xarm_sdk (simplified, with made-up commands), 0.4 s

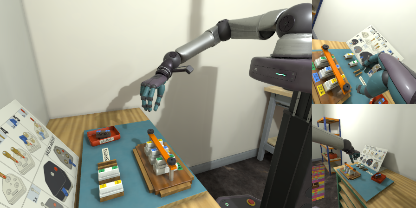R 532 -51 957, 20 24 -95, 60 74 31, 36, tips 14 21 125, 24 72 126, 7 73 125, -10 40 66, -21 39 60. Camera 566 554 1180, -8 -94 -33, -100 8 -1
arm.set_servo_cartesian([532.4, -51.3, 957.3, 161.7, 0.2, 140.7])
arm.set_gripper_position(322)
arm.move_thumb(14.5, 21.2, 124.5)
arm.move_index(24.2, 72.4, 125.8)
arm.move_middle(6.7, 72.7, 125.3)
arm.move_ring(-9.7, 40.1, 65.8)
arm.move_little(-21.4, 38.8, 59.6)

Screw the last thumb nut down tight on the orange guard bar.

finish()
